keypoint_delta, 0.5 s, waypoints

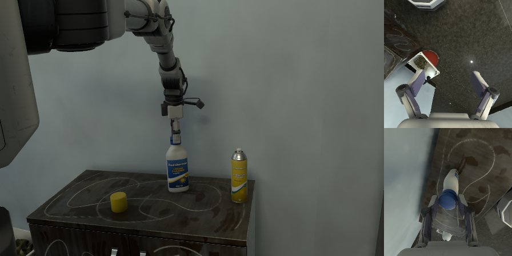R -79 402 1186, -3 99 14, 17 14 -98, 42. L -860 219 706, 0 100 0, -85 0 -52, 96. Camera 1125, -1 30 95, 100 5 0

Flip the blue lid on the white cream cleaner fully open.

R494497521512512456509494473 L500500500
